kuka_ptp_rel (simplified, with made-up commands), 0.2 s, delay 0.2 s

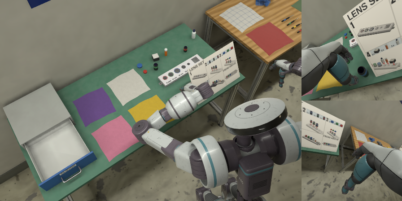R joints 70 107 -49 131 71 -53 47, 517 -502 283, -1 0 -100, 99 -15 -1, 119, tips 21 -14 152, 30 130 154, 6 130 155. L joints 78 29 -67 122 25 -116 93, 627 35 133, 1 0 -100, -89 -45 -1, 70, tips 21 -13 153, 30 -103 155, 6 -103 154. Torso joints 471. Base. Camera -311 518 1742, 52 -11 -85, -28 -96 -5

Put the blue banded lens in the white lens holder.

L: PTP_REL {A1 -0.39, A2 -0.58, A3 -0.53, A4 -0.83, A5 -0.77, A6 0.52, A7 0.13}
L: GRIP(70.5)
